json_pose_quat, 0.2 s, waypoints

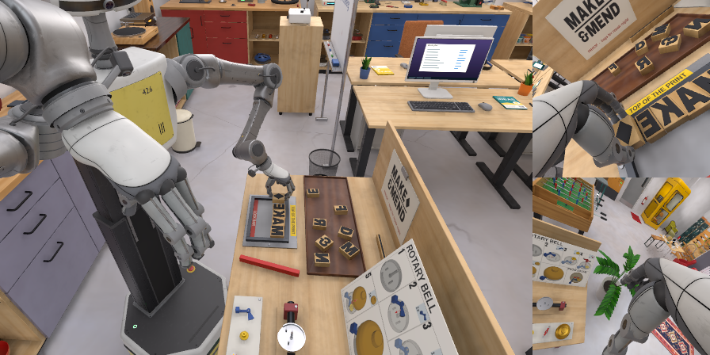R 596 -314 1484, 0 0 -100, 100 0 0, 104, tips 9 -10 133, 25 112 135, 7 113 135, -11 113 131. L 379 364 914, 0 -1 -100, -87 -49 0, 46, tips 13 -18 134, 26 -80 136, 7 -80 135, -11 -46 60. Base. Camera 852 -476 1776, -42 66 -62, 84 54 0
{"right": {"position": [0.596, -0.314, 1.484], "rotation": [0.001, -0.707, -0.707, 0.001], "gripper": 0.104, "thumb": [0.009, -0.010, 0.133], "index": [0.025, 0.112, 0.135], "middle": [0.007, 0.113, 0.135], "ring": [-0.011, 0.113, 0.131]}, "left": {"position": [0.379, 0.364, 0.914], "rotation": [0.004, 0.863, -0.505, 0.002], "gripper": 0.046, "thumb": [0.013, -0.018, 0.134], "index": [0.026, -0.080, 0.136], "middle": [0.007, -0.080, 0.135], "ring": [-0.011, -0.046, 0.060]}, "base": [0.000, 0.000, 0.000]}

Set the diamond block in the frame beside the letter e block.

{"right": {"rotation": [0.001, -0.707, -0.707, 0.000]}, "left": {"position": [0.381, 0.362, 0.908], "rotation": [0.004, 0.863, -0.505, 0.004], "gripper": 0.031, "thumb": [0.012, -0.033, 0.131], "index": [0.024, -0.072, 0.134], "middle": [0.006, -0.073, 0.134]}}
